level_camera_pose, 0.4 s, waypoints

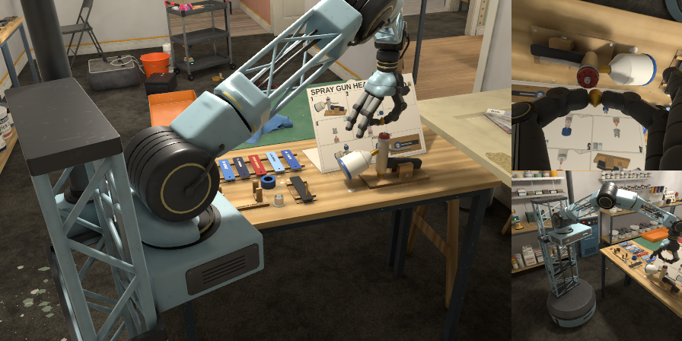R 373 619 1371, -1 100 0, -93 -1 -36, 13, tips 0 -21 157, 30 95 177, 0 15 160, -30 96 176. Base. Camera 1628, -2 49 87, 100 4 0
R593655593499600500407499464013t500500500i500500500m500500500r500500500 B500500500

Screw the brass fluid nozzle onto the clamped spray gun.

R596660593500600500406500465000t500504498m500493497
